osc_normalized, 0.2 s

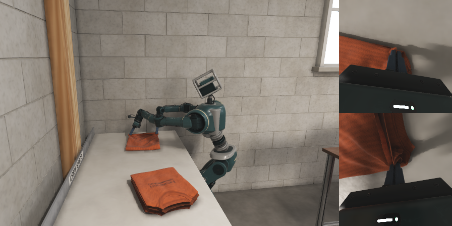R 505 19 854, 7 23 -97, 53 -83 -16, 3. L 693 153 854, 33 38 -86, 56 -82 -15, 3. Base. Camera -560 1793 1527, 45 -86 -23, -88 -47 0

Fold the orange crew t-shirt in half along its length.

[0.004, -0.020, -0.068, 0.008, 0.013, 0.000, 1.00, 0.011, -0.010, -0.076, 0.012, 0.013, 0.000, 1.00, 0.000, 0.000, 0.000]
